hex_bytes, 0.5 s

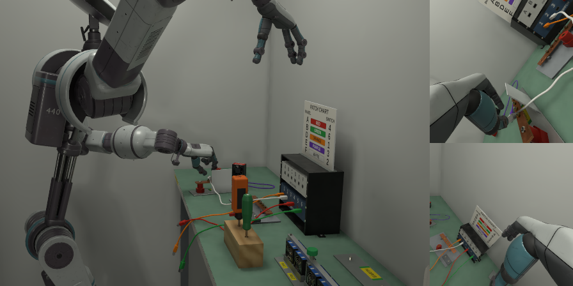R 182 14 1364, 0 100 0, 86 0 50, 119, tips 21 -14 152, 30 130 154, 6 130 155. L -19 496 1909, 26 82 51, -90 39 -17, 7, tips 21 -38 153, 24 -77 155, 8 -55 93. Base. Camera 1470, 0 19 98, 100 -2 0

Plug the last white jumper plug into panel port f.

8008008008008008000008008008008008008008008008007FF8898A290085E7B5E7380382F8067F27D5801800800800800800800
